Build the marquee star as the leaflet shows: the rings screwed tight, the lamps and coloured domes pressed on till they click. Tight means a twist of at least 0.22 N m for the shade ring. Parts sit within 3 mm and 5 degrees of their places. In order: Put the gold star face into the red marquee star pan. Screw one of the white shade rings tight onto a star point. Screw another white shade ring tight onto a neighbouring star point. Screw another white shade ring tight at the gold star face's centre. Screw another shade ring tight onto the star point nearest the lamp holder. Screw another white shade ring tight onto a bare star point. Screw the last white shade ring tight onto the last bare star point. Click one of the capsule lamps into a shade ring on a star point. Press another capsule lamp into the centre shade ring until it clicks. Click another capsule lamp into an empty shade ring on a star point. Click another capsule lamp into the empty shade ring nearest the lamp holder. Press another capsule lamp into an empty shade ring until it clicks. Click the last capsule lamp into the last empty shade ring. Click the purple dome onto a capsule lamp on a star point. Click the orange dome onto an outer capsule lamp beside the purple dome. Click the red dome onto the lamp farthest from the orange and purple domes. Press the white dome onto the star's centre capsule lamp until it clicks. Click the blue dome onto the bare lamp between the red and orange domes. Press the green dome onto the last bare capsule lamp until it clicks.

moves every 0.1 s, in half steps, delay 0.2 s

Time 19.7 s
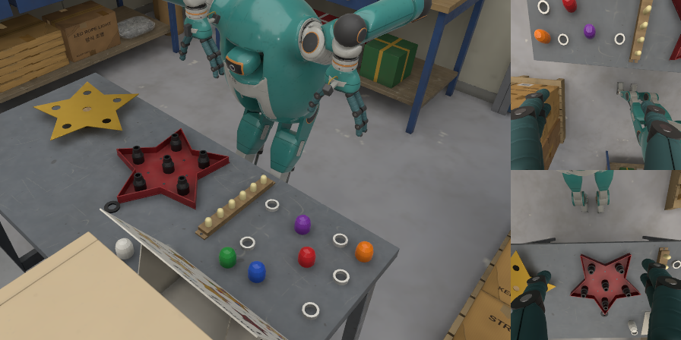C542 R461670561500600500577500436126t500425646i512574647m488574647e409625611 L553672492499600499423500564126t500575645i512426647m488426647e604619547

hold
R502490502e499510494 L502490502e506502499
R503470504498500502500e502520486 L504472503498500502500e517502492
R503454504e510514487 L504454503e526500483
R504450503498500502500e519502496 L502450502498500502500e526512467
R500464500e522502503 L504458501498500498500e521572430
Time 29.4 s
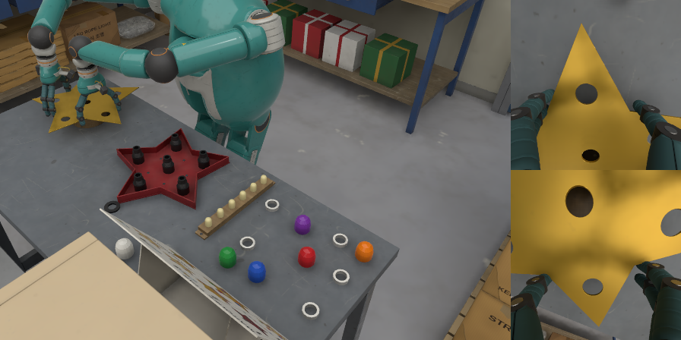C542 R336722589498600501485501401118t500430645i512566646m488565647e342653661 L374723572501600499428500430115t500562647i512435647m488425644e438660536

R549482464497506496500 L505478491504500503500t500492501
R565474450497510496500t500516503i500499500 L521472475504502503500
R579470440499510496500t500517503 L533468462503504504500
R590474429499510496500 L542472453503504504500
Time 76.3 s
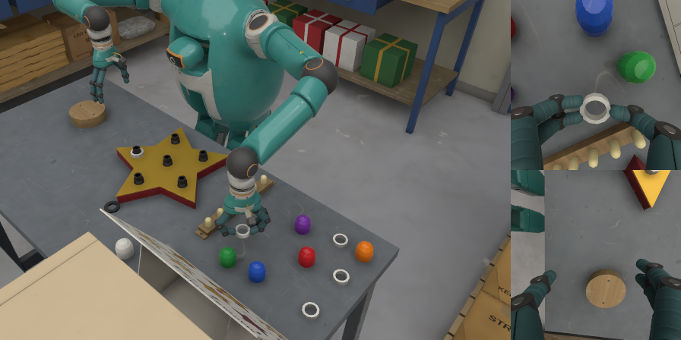C542 R387702578500600500451500413115t500433645i512565647m488566647e343648637 L491726447499600500405499470032t500525629i512476631m488477630e541647499

L405484562500406498500
L403490562500404498500
L403498566500404498500
L401498564500404500500
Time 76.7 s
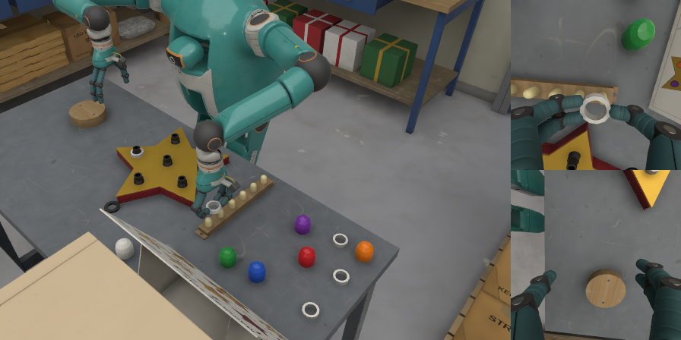C542 R387702578500600500451500413115t500433645i512565647m488566647e343648637 L472719460500600500443500418032t500525629i512476631m488477630e536642498

L403498564500404500500
L403498564500404500500
L401498566500402500500e420498494
L398500567500400500500e414496497
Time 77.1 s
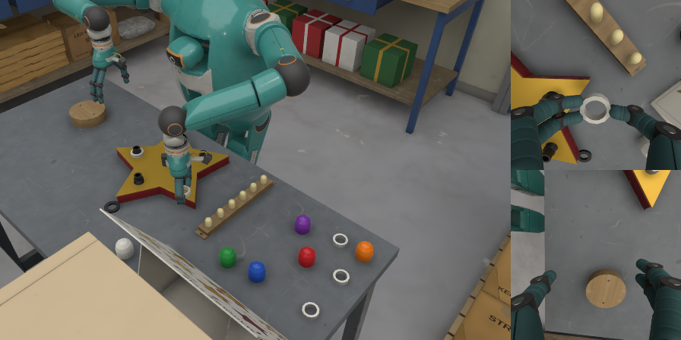C542 R387702578500600500451500413115t500433645i512565647m488566647e343648637 L451719474500600500510500400032t500525629i512476631m488477630e523644495

L398502567500400500500
L401508566500402500500
L414508553498416500500
L440516539500440500500
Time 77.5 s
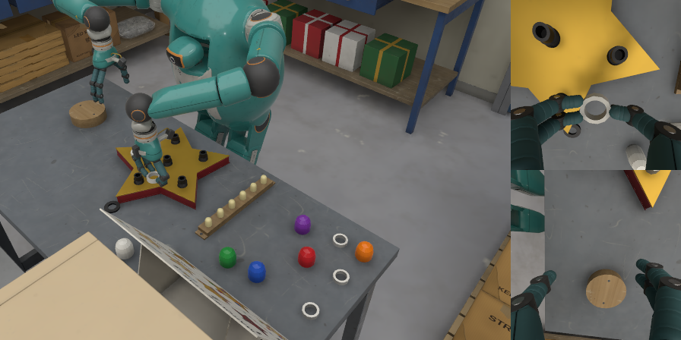C542 R387702578500600500451500413115t500433645i512565647m488566647e343649637 L429719489500600501574500432032t500525629i512476631m488477630e505644494

L469516522500466500500
L489508509
L498502502500498502500
hold
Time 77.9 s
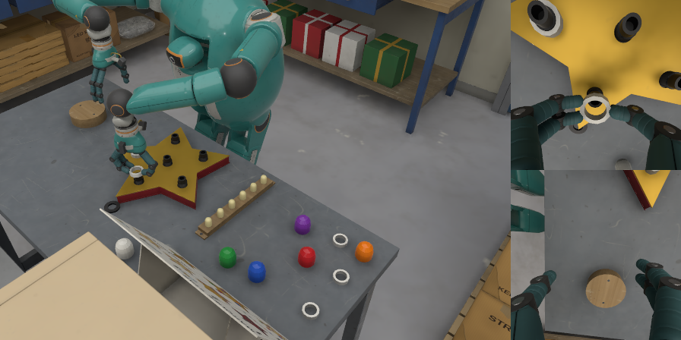C542 R387702578500600500451500413115t500433645i512565647m488566647e343648637 L418722496500600500594500465032t500525629i512476631m488477630e491646496

hold
hold
hold
L502514502
L503528504500500498500
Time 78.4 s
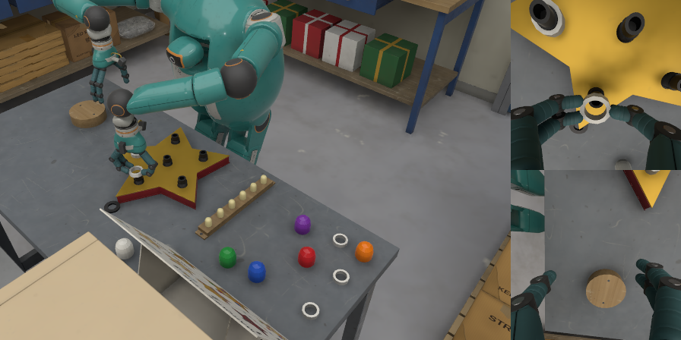C542 R387702578500600500451500413115t500433645i512565647m488566647e343648637 L418722496500600500594501465032t500525629i512476631m488477630e491646496

L503534504
L500530500498506500500
L500518498500546502500
L500506500502588500500
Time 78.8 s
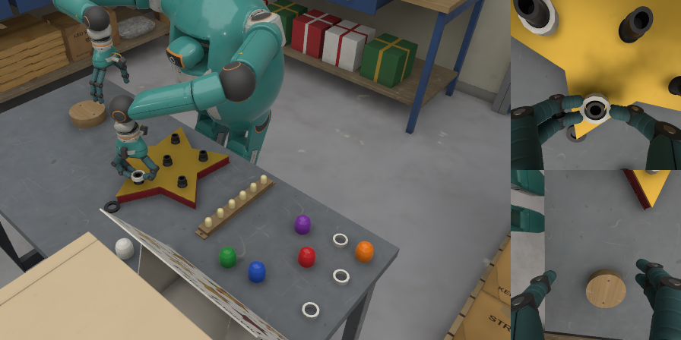C542 R387702578500600500451500413115t500433645i512565647m488566647e343648637 L418727497501600500593500464032t500525629i512476631m488477630e490648495

L502504500500608500500
L502502500500612500500
L502502500500612500500e498500500
L502502500500612498500
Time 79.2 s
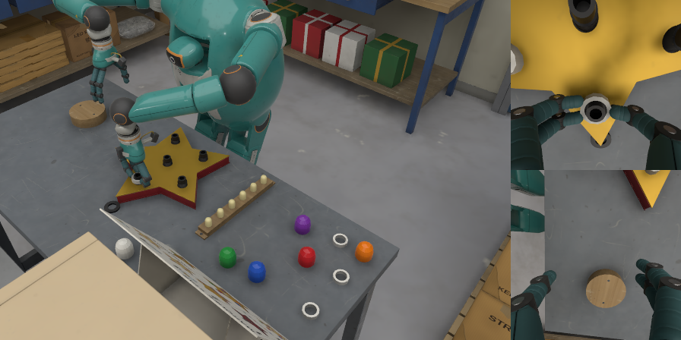C542 R387702578500600500451500413115t500433645i512565647m488566647e343648637 L418729497500600500555500416032t500526629i512477630m488477630e491650495

L502502500502612500500
L502502500502612500500
L502502500500612500500
L502502500500612500500
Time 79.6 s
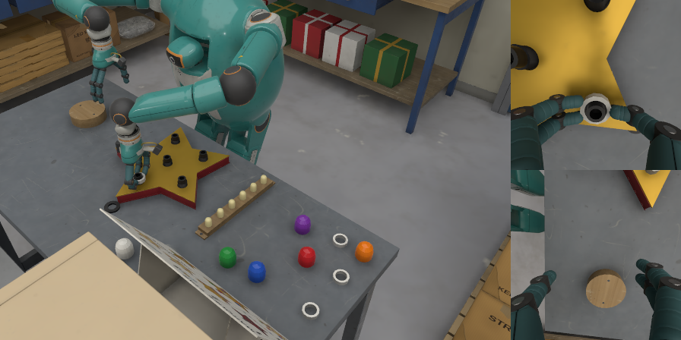C542 R387702578500600500451500413115t500433645i512565647m488566647e343648637 L418729497500600500475500403032t500526629i512477630m488477630e491651495

L502502500502612500500e500498500
L502502500502612500500
L502502500500612500500
L502502500500612500500
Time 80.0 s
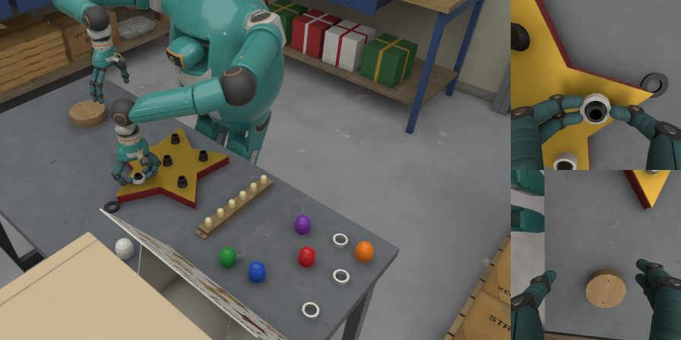C542 R387702578500600500451500413115t500433645i512565647m488566647e343648637 L418729497500600500412500453032t500526629i512477630m488477630e491651495

L502502500502612500500
L502502500502612500500
L502502500500612500500
L502502500500612500500
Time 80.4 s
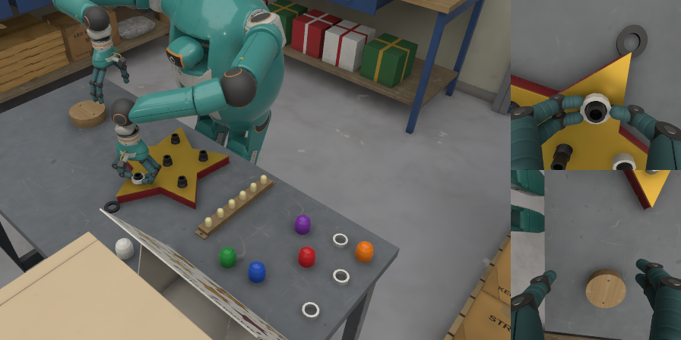C542 R387702578500600500451500413115t500433645i512565647m488566647e343648637 L418729497500600500406500533032t500526629i512477630m488477630e491652495

L502502500502612500500e500498500
L502502500502612500500
L502502500502612500500
L502502500502612500500
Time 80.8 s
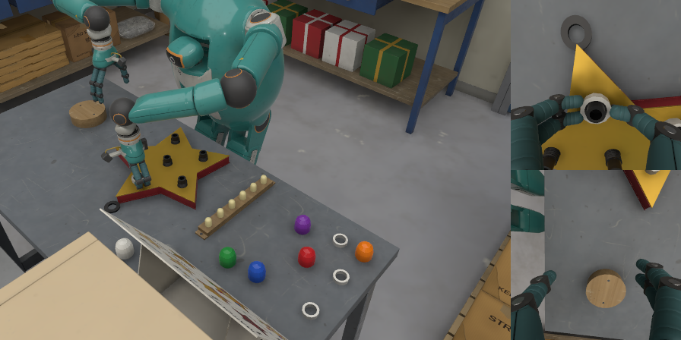C542 R387702578500600500451500413115t500433645i512565647m488566647e343648637 L418729497500600500461500592032t500526629i512477630m488477630e491653495

L502502500502612500500
L502502500502612500500
L502502500502612500500
L502502500502612498500t500493498i500507498m500506498e498496502
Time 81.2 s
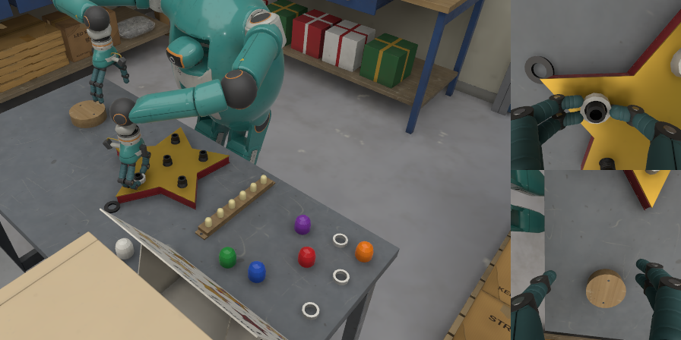C542 R387702578500600500451500413115t500433645i512565647m488566647e343648637 L418729497500600500541500591032t500526629i512477630m488477630e491653495

L502502500502612498500t500498499i500502499m500502499
L502502500502604500500t500501500i500499500m500499500
L502502500502566500500t500502500i500498500m500498500
Lt500504500i500497500m500497500
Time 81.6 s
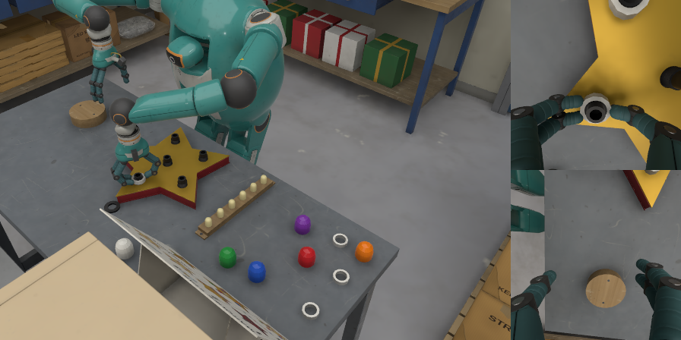C542 R387702578500600500451500413115t500433645i512565647m488566647e343648637 L418729497500600500595500532032t500526629i512476630m488477630e491653495

L500500500500504500500t500505501i500496500m500496500
Lt500504500i500494500m500494500
Li500496500
L498500500500494500500
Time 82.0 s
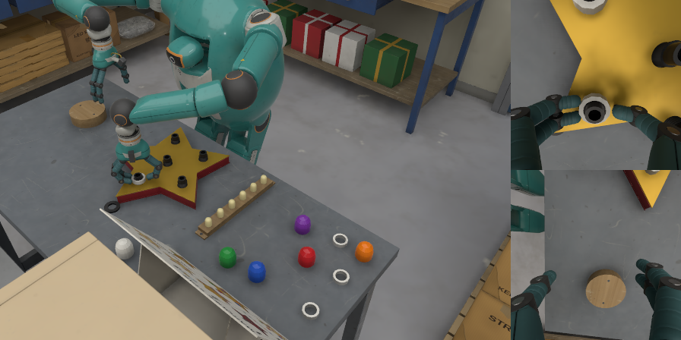C542 R387702578500600500451500413115t500433645i512565647m488566647e343648637 L418729497500600500599500512040t500530630i512473630m488473630e491654495

L498500500500458500500m500499500
L500500500498416500500
L500500500498392500500
L500500500498388500500
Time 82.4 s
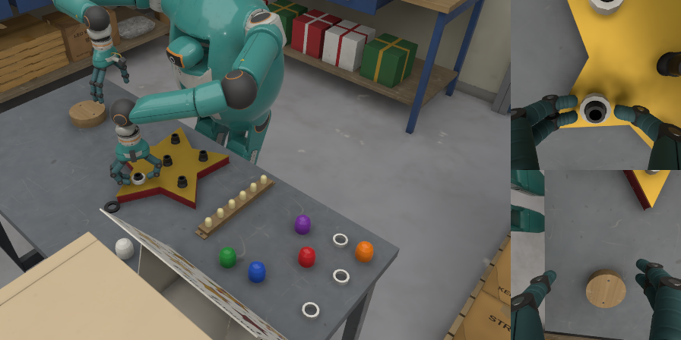C542 R387702578500600500451500413115t500433645i512565647m488566647e343648637 L418729497500600500594500533045t500532629i512469630m488469630e491654495

L500500500500388500500
L500500500500386500500e498492500
L500500500498386500500
L500498500498388500500
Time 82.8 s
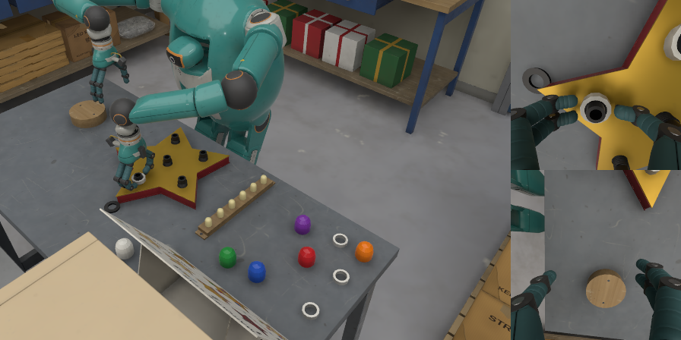C542 R387702578500600500451500413115t500433645i512565647m488566647e343648637 L418729497500600500540500592045t500532629i512469630m488469630e491654495

L500498500498388500500
L500500500498388500500
L500500500498388500500
L500500500500386500500
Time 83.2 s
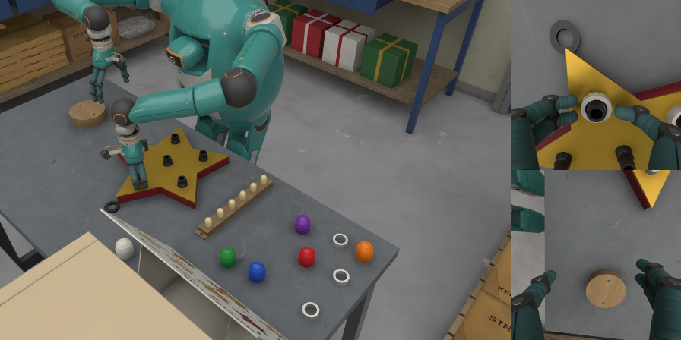C542 R387702578500600500451500413115t500433645i512565647m488566647e343648637 L418729497500600500459500591045t500532629i512469630m488469630e491653495

L502500500500386500500
L502500500498388500500e498492500
L500498500498388500500
L498498500498388500500
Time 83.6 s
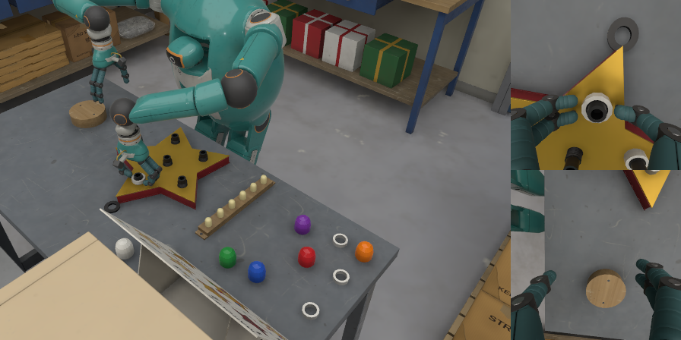C542 R387702578500600500451500413115t500433645i512565647m488566647e343648637 L419729497500600500405500530045t500532629i512469630m488469630e491653495

L500500500498386500500
L500500500498386500500t500495500i500503500m500503500
L500500500500388500500t500494500i500505500m500505500
L500500500500388500500e498492502
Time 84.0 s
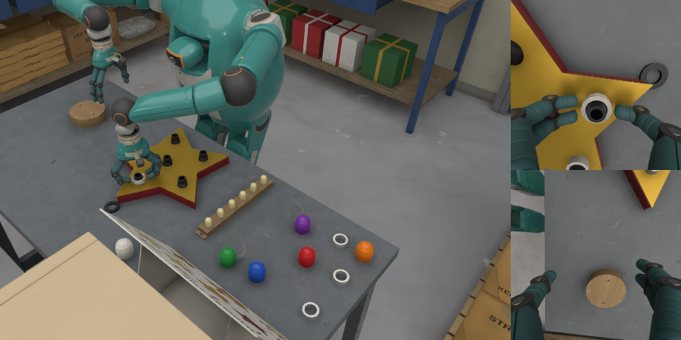C542 R387702578500600500451500413115t500433645i512565647m488566647e343648637 L418729497500600500414500449045t500532629i512469630m488469630e491651495

L500500500500386500500t500501500i500505500m500505500
L500498502498388500500i500505500m500505500
L502500502498388498500i500505500
L500500500498398500500i500505500m500501500
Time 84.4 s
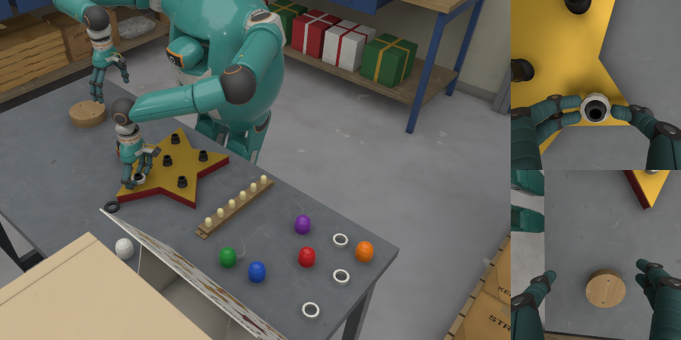C542 R387702578500600500451500413115t500433645i512565647m488566647e343648637 L418729497500600500480500402036t500528629i512475630m488475630e491650495

L500500498500470500500i500505500m500499500
L500500498502556500500t500497500i500501500m500501500
L500502498502602500500t500493498i500503498m500505498
L500502498502614500500t500490497i500506497m500508498
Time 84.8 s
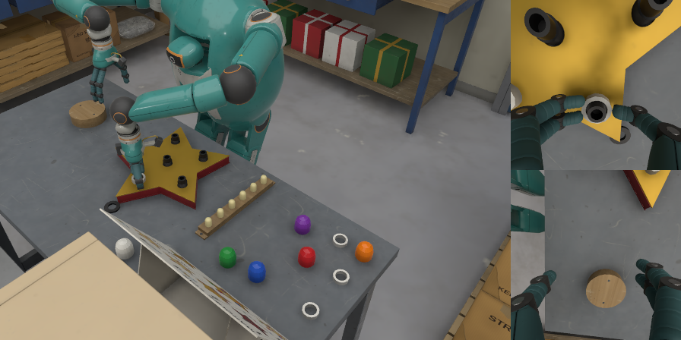C542 R387702578500600500451500413115t500433645i512565647m488566647e343648637 L418728497500600500521500402035t500529629i512479631m488476630e491650495

L500500498502614500500t500490496i500508496m500508497e500498500
L500500500502612500500t500490496i500509496m500509497
L500500500500612500500
L500502500502614500500
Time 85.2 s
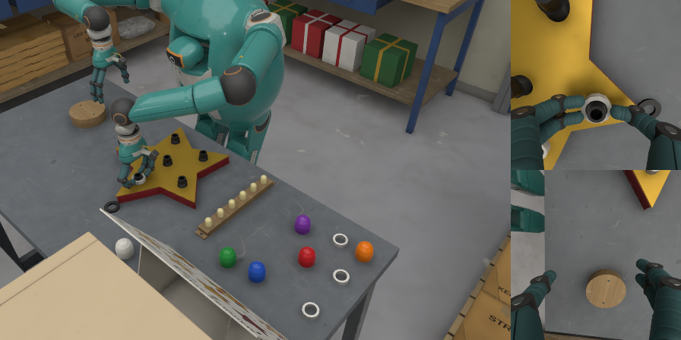C542 R387702578500600500451500413115t500433645i512565647m488566647e343648637 L418729497500600500442501418031t500527629i512478630m488477630e491651495

L500502500502614500500
L500502500502612500500
L500502502502612500500
L502502502502612500500e500498500
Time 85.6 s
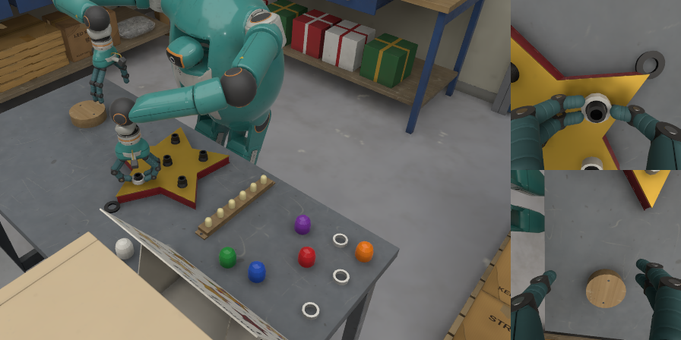C542 R387702578500600500451500413115t500433645i512565647m488566647e343648637 L418729496500600500401500488031t500526629i512478630m488477630e491652495

L502502502502614500500
L502502502500614500500
L502502502500612500500
L502502502502612500500
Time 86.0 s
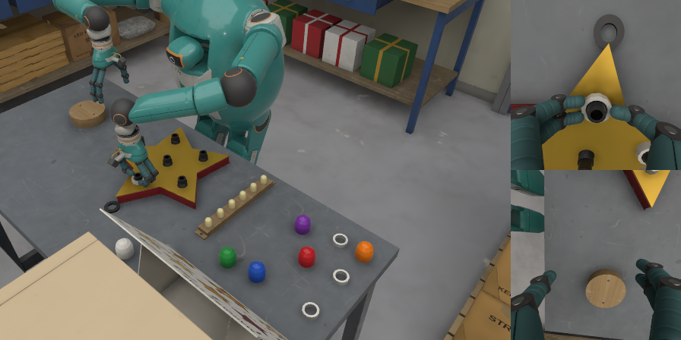C542 R387702578500600500451500413115t500433645i512565647m488566647e343648637 L418729496500600500425500566031t500527629i512479630m488478630e491652495

L504502503502614498500
L504502503502614498500
L504502503502612500500
L504502501502612500500e502496500
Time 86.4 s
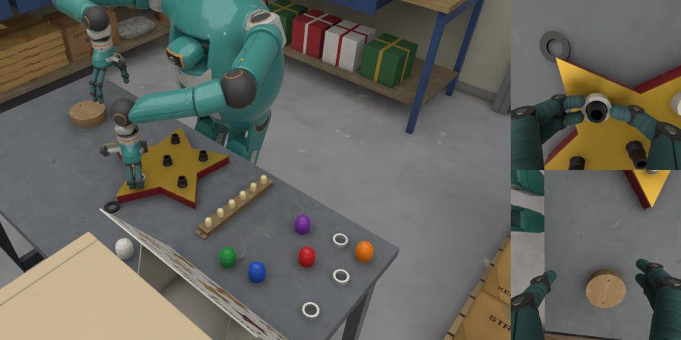C542 R387702578500600500451500413115t500433645i512565647m488566647e343648637 L418729496500600500498500600031t500526629i512479630m488477630e491653495

L504502501502612500500
L504502501500614500500t500492497i500507498m500507498
L504502501500614500500t500497499i500503499m500503499
L504502499502608498500t500501500i500499500m500499500
